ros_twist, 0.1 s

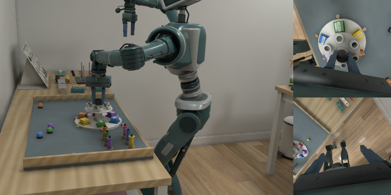R 378 -174 389, 0 0 -100, 0 -100 0, 110. L 322 348 117, 0 0 -100, 97 23 0, 31. Base. Camera -329 1688 557, 29 -92 -27, -95 -31 4

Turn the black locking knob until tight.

right_twist: {linear: {x: 0.000, y: 0.000, z: 0.000}, angular: {x: 0.00, y: 0.00, z: 0.00}}
right_gripper: {position: 0.110}
left_twist: {linear: {x: 0.000, y: 0.001, z: -0.003}, angular: {x: -0.03, y: -0.01, z: -2.10}}
left_gripper: {position: 0.028}
cmd_vel: {linear: {x: 0.000, y: 0.000}, angular: {z: 0.00}}
